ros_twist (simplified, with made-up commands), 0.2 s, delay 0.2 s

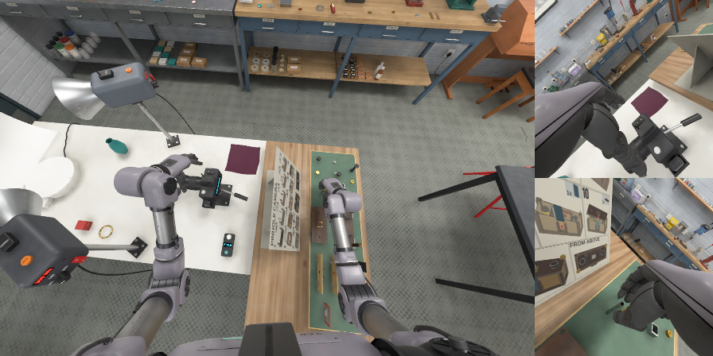R 464 -295 81, 1 0 -100, 99 11 1, 23, tips 15 28 124, 22 66 125, 5 66 125, -11 40 66, -27 38 60. L 480 270 319, 0 0 -100, -94 34 0, 96, tips 15 12 123, 26 -105 124, 5 -106 125, -16 -106 122, -40 -102 103. Base. Head -3 69. Camera 216 -3 939, 36 -2 -93, -5 -100 0

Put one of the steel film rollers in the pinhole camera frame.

right_twist: {linear: {x: 0.000, y: 0.000, z: -0.002}, angular: {x: 0.00, y: 0.00, z: 0.00}}
right_gripper: {position: 0.022}
right_thumb: {thumb_x: -0.004, thumb_y: 0.010, thumb_z: 0.003}
right_index: {index_x: 0.000, index_y: -0.006, index_z: 0.000}
right_middle: {middle_x: 0.000, middle_y: -0.008, middle_z: 0.003}
right_ring: {ring_x: 0.000, ring_y: 0.000, ring_z: 0.000}
right_little: {little_x: 0.000, little_y: 0.000, little_z: 0.000}
left_twist: {linear: {x: 0.000, y: 0.000, z: 0.000}, angular: {x: 0.00, y: 0.00, z: 0.00}}
left_gripper: {position: 0.096}
left_thumb: {thumb_x: 0.000, thumb_y: 0.000, thumb_z: 0.000}
left_index: {index_x: 0.000, index_y: 0.000, index_z: 0.000}
left_middle: {middle_x: 0.000, middle_y: 0.000, middle_z: 0.000}
left_ring: {ring_x: 0.000, ring_y: 0.000, ring_z: 0.000}
left_little: {little_x: 0.000, little_y: 0.000, little_z: 0.000}
cmd_vel: {linear: {x: 0.000, y: 0.000}, angular: {z: 0.00}}
head: {pan: 0.00, tilt: 0.00}
